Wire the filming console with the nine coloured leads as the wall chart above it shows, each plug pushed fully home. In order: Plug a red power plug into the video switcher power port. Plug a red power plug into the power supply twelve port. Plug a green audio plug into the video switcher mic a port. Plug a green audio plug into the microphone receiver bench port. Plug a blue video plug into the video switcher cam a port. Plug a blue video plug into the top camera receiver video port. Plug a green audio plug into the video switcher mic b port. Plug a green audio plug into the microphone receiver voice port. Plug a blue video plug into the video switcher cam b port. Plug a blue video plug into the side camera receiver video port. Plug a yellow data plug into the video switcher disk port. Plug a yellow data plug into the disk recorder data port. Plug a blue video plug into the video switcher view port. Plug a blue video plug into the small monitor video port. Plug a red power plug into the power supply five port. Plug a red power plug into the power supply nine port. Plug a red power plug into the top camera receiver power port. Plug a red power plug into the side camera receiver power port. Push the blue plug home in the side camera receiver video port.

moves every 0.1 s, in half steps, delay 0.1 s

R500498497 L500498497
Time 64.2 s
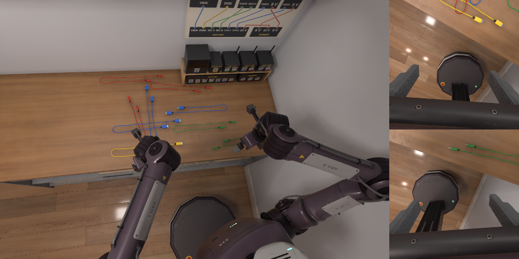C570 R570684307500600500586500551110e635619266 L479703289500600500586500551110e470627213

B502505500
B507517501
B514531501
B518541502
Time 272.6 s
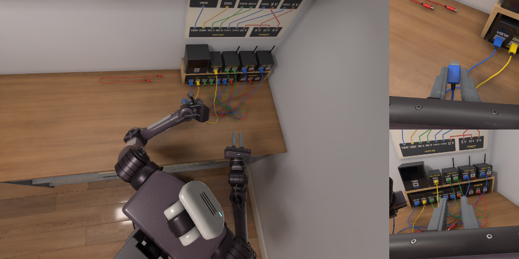C570 R575719328513509599599499487020e577750190 L515757385468570563589500546019e454746324

B497503488
hold
hold
hold
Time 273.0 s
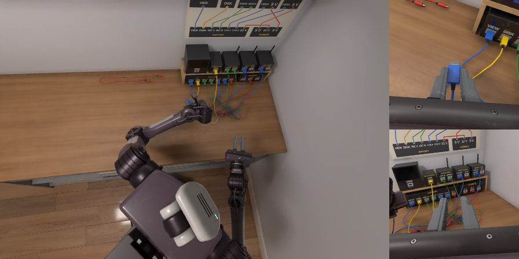C570 R576719326515509598599500485020e575750189 L518757384469570564590500544019e454746325

hold
hold
hold
hold
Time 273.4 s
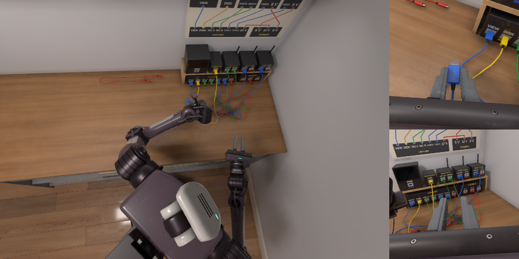C570 R576719326515509598599500485020e575750189 L517757384469570564590500544019e454746325

hold
L510468515500506500500
L520442535499514498500
L533442551499520498500
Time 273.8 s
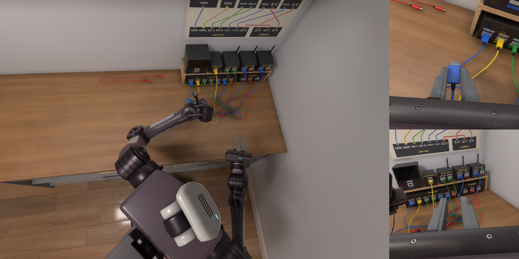C570 R576719326515509598599500485020e575750189 L520751388472571565592500539019e458745326

L543456563500524500500
L542466579503528500500
L537476585502528499500
L524494585502524499500
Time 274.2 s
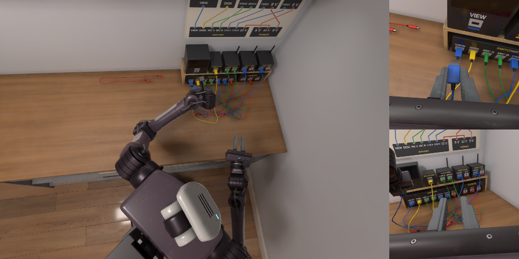C570 R576719326515509598599500485020e575750189 L529743405485571569598500521019e464740334

L511512578502518499500
L501516563
L496508547
L496502531500502500500
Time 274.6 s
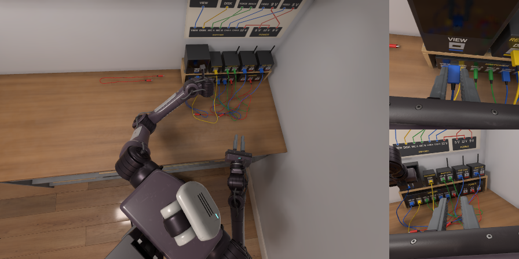C570 R576719326515509598599500485020e575750189 L530746420491571570599500513019e463734340

L498500517
L498498507
hold
hold
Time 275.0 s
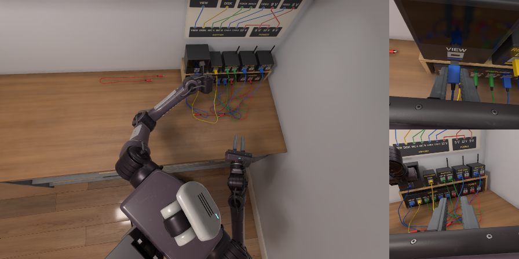C570 R576719326515509598599500485020e575750189 L530746423491571570599500512019e462733341

hold
L500498503
L499498508
L499498511
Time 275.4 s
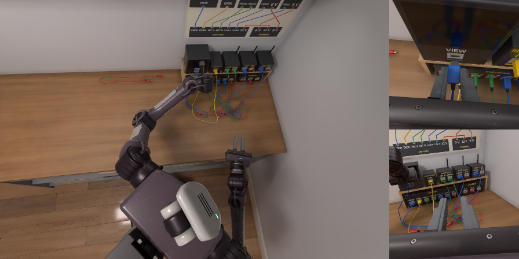C570 R576719326515509598599500485020e575750189 L530746424491571570599500512019e463732341

L497498510
L497498510
L499496511
L498498517
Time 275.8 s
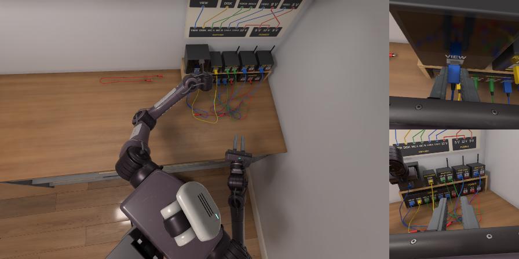C570 R576719326515508598599500485020e575750188 L529746426491571570599500512019e463731342

L496500521
L497500518
hold
L498498501
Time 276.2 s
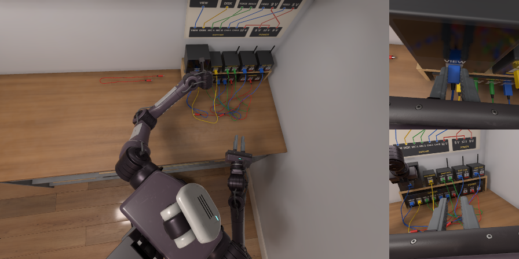C570 R576719325515508598599500485020e575750189 L529746428491571570599501512019e464730343

L498498494
L499498493
hold
hold
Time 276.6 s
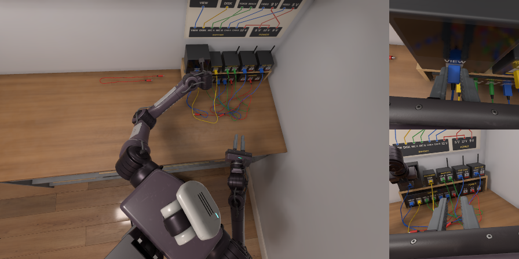C570 R576719326515509598599500485020e575750189 L529746428491571570599500512019e463730343

hold
L499498493500498500510
hold
hold
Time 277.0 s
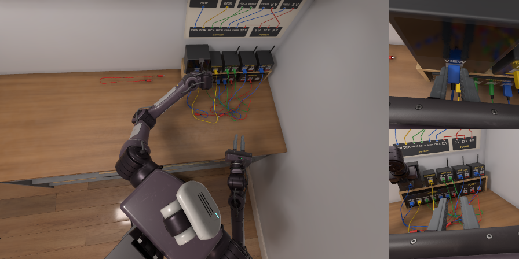C570 R576719326515509598599500485020e575750189 L529746428491570571599500513019e462730343

hold
hold
hold
L498496497
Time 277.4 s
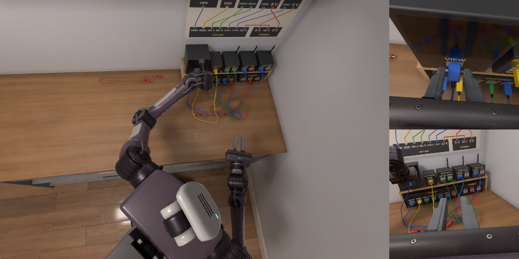C570 R576719326515509598599500485020e575750188 L529746427491571570599500513029e463730343

L498484488
L499472473
L501460456502502499500
L500454442
